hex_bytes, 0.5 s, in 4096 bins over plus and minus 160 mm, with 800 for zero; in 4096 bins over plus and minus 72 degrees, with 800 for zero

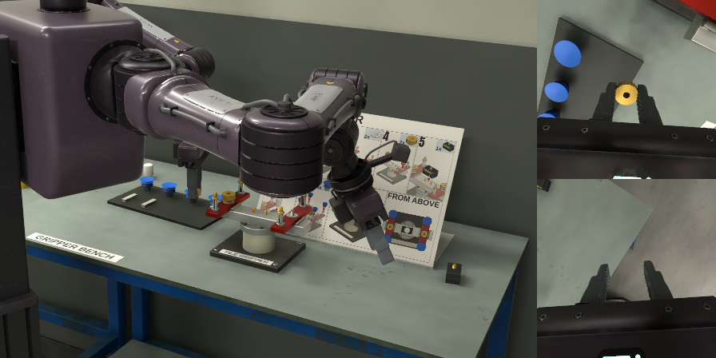R 198 531 1128, 42 91 8, 18 0 -98, 44. L -147 629 1614, 0 100 0, -15 0 -99, 26. Base. Camera 714, 1 35 94, 100 -3 0

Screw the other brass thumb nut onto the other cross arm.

8008008008008008009939DBB225547FE808609FFF800800800
